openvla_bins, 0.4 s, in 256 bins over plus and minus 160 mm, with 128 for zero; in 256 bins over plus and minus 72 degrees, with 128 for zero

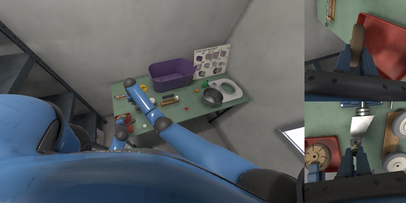R -133 10 800, 0 52 85, 92 -34 21, 12. L -238 144 794, -28 -22 93, 26 92 30, 23. Base. Camera 853, 0 -52 -85

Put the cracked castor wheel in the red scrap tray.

128 128 128 128 128 128 0 128 140 148 127 128 128 171 128 128 128
